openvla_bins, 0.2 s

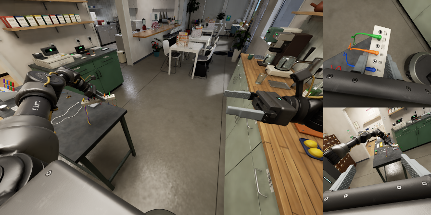R 204 -20 339, -92 -17 34, 38 -46 80, 110. L -427 -71 830, 55 45 70, 39 61 -69, 39. Head 24 41. Camera 681, 0 -75 -66

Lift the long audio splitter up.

128 118 120 128 128 128 255 128 118 119 128 128 128 0 128 128
